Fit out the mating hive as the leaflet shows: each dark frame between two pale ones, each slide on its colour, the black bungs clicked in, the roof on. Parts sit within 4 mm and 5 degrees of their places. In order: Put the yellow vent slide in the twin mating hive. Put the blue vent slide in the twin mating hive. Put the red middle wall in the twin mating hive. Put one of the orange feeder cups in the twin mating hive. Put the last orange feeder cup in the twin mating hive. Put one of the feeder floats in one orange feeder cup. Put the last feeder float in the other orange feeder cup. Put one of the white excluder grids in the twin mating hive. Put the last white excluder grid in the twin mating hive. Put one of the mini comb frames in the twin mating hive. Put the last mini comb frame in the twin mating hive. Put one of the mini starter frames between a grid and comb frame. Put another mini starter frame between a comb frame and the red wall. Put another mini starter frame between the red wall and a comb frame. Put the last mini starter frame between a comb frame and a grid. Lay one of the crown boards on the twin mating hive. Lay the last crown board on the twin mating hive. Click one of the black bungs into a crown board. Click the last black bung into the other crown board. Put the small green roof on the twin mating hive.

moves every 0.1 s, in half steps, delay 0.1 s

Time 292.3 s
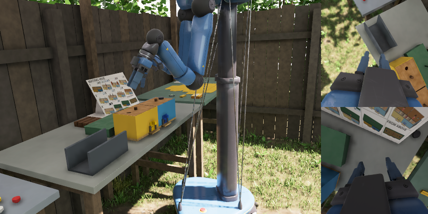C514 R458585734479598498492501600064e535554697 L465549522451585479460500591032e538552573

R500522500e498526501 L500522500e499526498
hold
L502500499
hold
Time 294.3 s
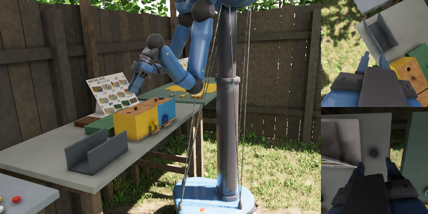C514 R442607788480598506530501595064e510548726 L465553522451585479460500592032e537558573

R480516504503508500500
hold
hold
hold
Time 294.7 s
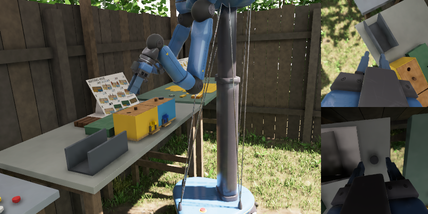C514 R438610789481598508535500594064e506545729 L465553522451585479460500591032e537558573

R499500498
hold
hold
hold
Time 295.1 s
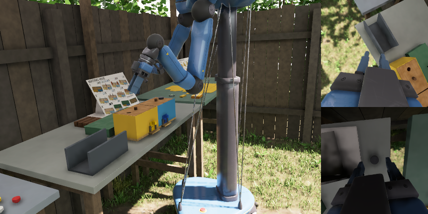C514 R438610789481598508535500594064e506545729 L465553522451585479460500591032e537558573

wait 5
L500500500
R498500501
hold
hold
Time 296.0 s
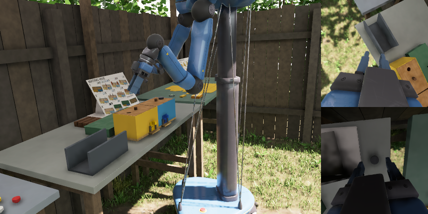C514 R438610789481598508535500594064e506545729 L465553522451585479460500591032e537558573

hold
R506520498
R510540494498502501500
R512548492
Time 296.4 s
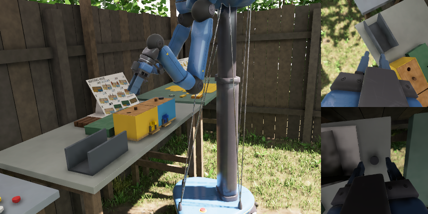C514 R438613789481598507535500594064e506545729 L465553522451585479460500591032e537558573

R509546495
R505538496
R502524499
R500512500
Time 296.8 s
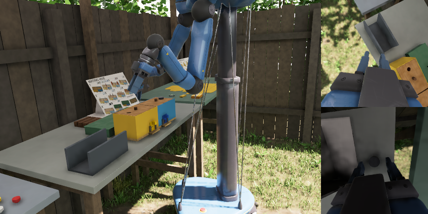C514 R440622788480598507536500593064e506545729 L465553522451585479460500591032e537558573

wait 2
R500498500500500500460
R500500500500500500460
R500500500500500500460
hold
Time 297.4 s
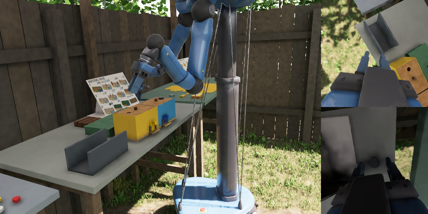C514 R440623788480598507536500593064e506545729 L465553522451585479460500591032e537558573

hold
R500498500500500500460
R500498500500500500464
hold
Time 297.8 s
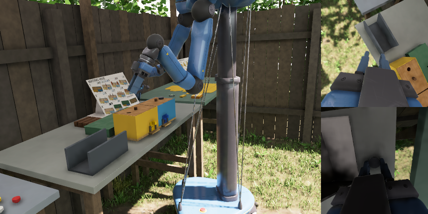C514 R440623788480598507536500593032e506545729 L465553522451585479460500591032e537558573

hold
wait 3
R502476499
R505448496
R517426486
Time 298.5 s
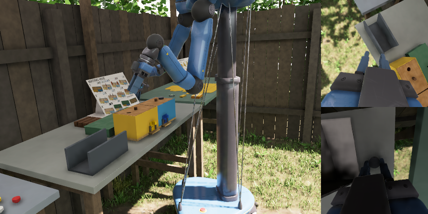C514 R440620788480598507536500593031e506545729 L465553522451585479460500591032e537558573

R532416473
R542420454
R548432436
R548446420499496498500
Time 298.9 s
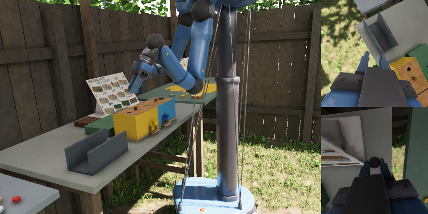C514 R447602780480598508536500593031e514551721 L465553522451585479460500591032e537558573

R543458409499490498500
R535468402500488500500
R530474399498488501500
R524478396498488501500
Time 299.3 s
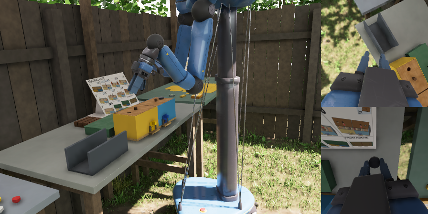C514 R455593760479598507529500596031e525557708 L465553522451585479460500591032e537558573

R519482392500486500500
R515484391500486500500
R513486392498486501500
R509488390498486501500
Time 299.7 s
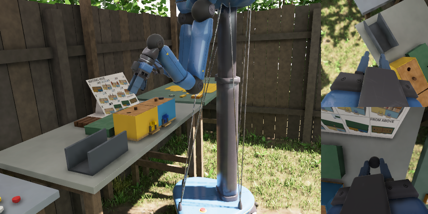C514 R459589737478597505520499598031e535560697 L465553522451585479460500591032e537558573

R505488388498486501500
R502488391498488501500
R502490391498488501500
R499492391498486501500
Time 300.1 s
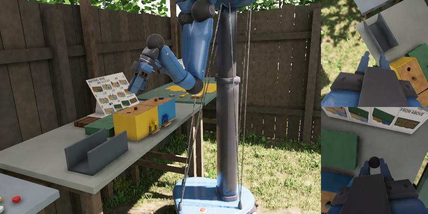C514 R459586713477597503510499599031e544560693 L465553522451585479460500591032e537558573

R498492389498486501500
R495490389496488501500
R495490389496488501500
R495492389497486500500
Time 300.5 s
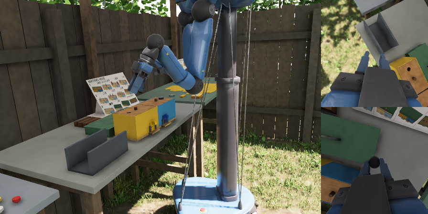C514 R459584689476597500501500600031e546560694 L465553522451585479460500591032e537558573

R492492389497486500500
R492492389497486500500
R492490389498486501500
R491492387499486498500
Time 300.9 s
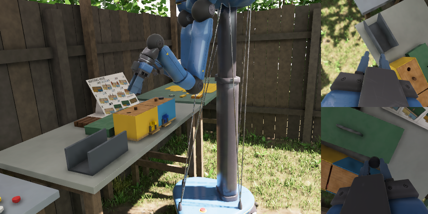C514 R457582665476597497491501600031e540560693 L465553522451585479460500591032e537558573

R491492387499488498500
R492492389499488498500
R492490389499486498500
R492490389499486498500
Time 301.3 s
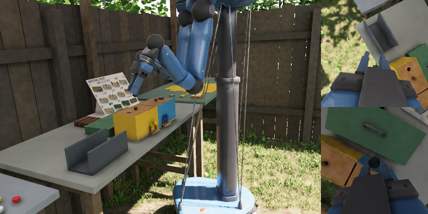C514 R455580641477597495481501598031e529559685 L465553522451585479460500591032e537558573

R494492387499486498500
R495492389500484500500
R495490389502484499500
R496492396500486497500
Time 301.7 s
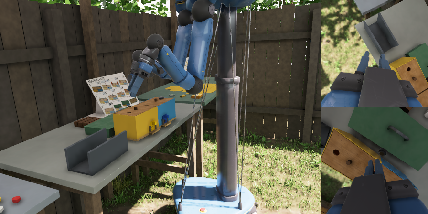C514 R453578616478597493471500596001e520555673 L465553522451585479460500591032e537558573

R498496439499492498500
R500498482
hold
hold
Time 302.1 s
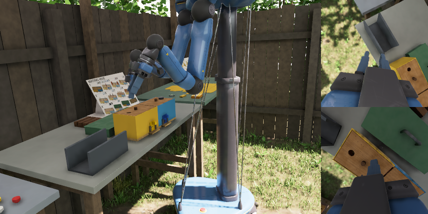C514 R452577605480598492466501594000e515551664 L465553522451585479460500591032e537558573

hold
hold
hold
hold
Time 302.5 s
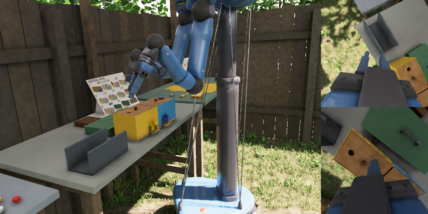C514 R453577606480598492466501594000e515551664 L465553522451585479460500591032e537558573

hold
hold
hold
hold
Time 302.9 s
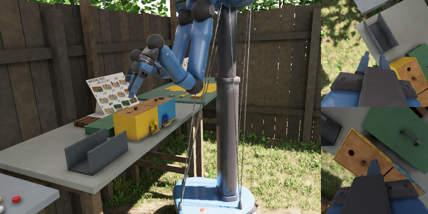C514 R453577605480598492466501594000e515551664 L465553522451585479460500591032e537558573

R494502508500490500540
R486504517500480500540
R474508535500474503540
R464514551500470503540
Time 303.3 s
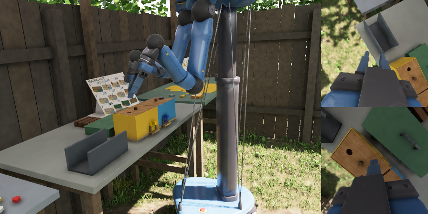C514 R450578608480597490457501590006e514551666 L465553522451585479460500591032e537558573

R458516559498466501537
R454516563498466501500
R452518564500466503500
R455520564500466503500
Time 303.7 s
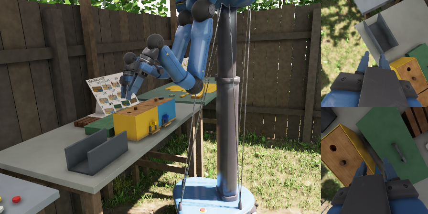C514 R441582621482597484435501576050e513553673 L465553522451585479460500592032e537558573

R456522563500468503500
R455524562500468503500
R458528559500466500500
R464530551500468500500
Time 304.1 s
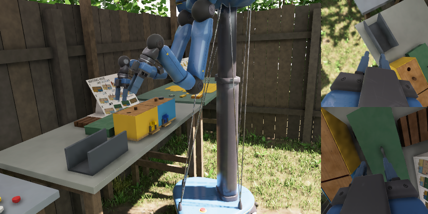C514 R431587635486597479418500557050e510553679 L465553522451585479460500591032e537558573

R476530533500474503500
R486526517500482503500
R495514507500490500500
hold
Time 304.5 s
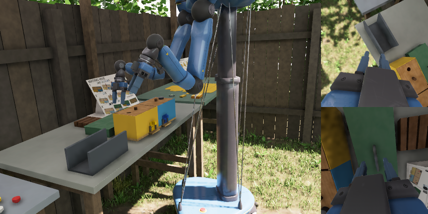C514 R427593642489597476409500542050e507552681 L465553522451585479460500591032e537558573

hold
R503500500
hold
R500500500
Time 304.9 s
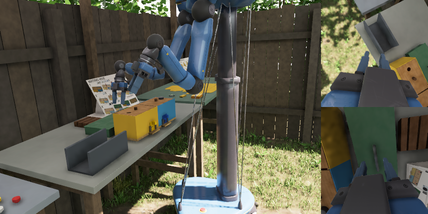C514 R427593642489597476409500542050e507552682 L465553522451585479460500591032e537558573

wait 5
R503498500
hold
hold
R500500500
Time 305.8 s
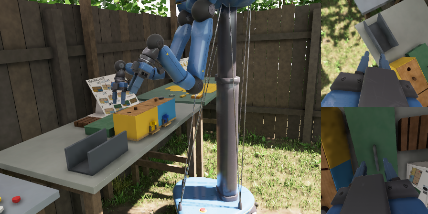C514 R427593642489597476409500542050e507552682 L465553522451585479460500591032e537558573

hold
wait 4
R496524498500502500500
R490546498500504500500
R492556499
